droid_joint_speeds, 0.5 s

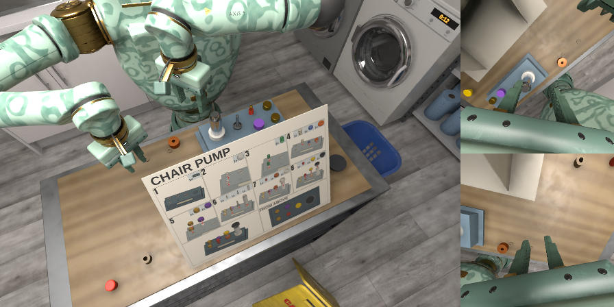R joints 112 60 -97 128 130 -107 75, 389 -240 171, 4 1 -100, 44 -90 1, 27. L joints 115 3 -84 103 146 -114 84, 335 -58 251, 0 1 -100, -82 -57 0, 53. Torso joints 320. Base. Camera 754 -124 729, -45 17 -87, 40 91 -3

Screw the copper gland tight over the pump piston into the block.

[-0.18, 0.04, 0.08, -0.61, -0.03, -0.09, -0.83, 0.76, -0.36, -0.46, -0.13, -0.04, -0.49, 0.15, -0.10, 0.52, -0.003, 0.000, 0.000, 0.000]
